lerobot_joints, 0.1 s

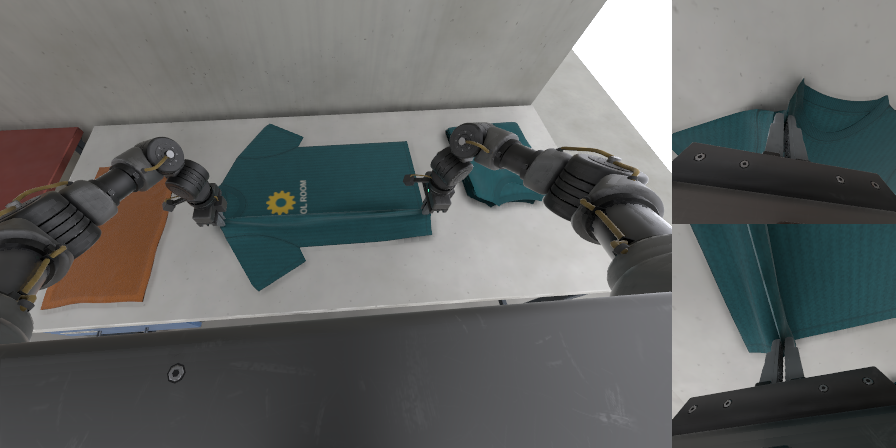R joints 55 33 -75 67 -71 -24 27, 536 -315 858, 2 0 -100, 100 -1 2, 5. L joints 52 31 -68 64 -74 -29 21, 542 312 857, 2 0 -100, 100 -1 2, 4. Torso joints 916. Base. Camera 115 -5 1592, 47 -4 -88, -7 -100 0
{"right_j1.pos": 54.7, "right_j2.pos": 33.4, "right_j3.pos": -75.5, "right_j4.pos": 67.5, "right_j5.pos": -70.7, "right_j6.pos": -24.3, "right_j7.pos": 26.5, "right_grip.pos": 5, "left_j1.pos": 51.9, "left_j2.pos": 31.5, "left_j3.pos": -67.5, "left_j4.pos": 64.1, "left_j5.pos": -73.8, "left_j6.pos": -28.6, "left_j7.pos": 20.9, "left_grip.pos": 4, "t1.pos": 915.5, "forward.pos": 0.0, "left.pos": 0.0, "turn_left.pos": 0.0}

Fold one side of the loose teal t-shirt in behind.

{"right_j1.pos": 57.2, "right_j2.pos": 33.7, "right_j3.pos": -74.6, "right_j4.pos": 68.4, "right_j5.pos": -73.6, "right_j6.pos": -24.0, "right_j7.pos": 27.9, "right_grip.pos": 6, "left_j1.pos": 55.6, "left_j2.pos": 31.9, "left_j3.pos": -69.5, "left_j4.pos": 65.0, "left_j5.pos": -75.7, "left_j6.pos": -26.6, "left_j7.pos": 23.4, "left_grip.pos": 0, "t1.pos": 916.0, "forward.pos": 0.0, "left.pos": 0.0, "turn_left.pos": 0.0}
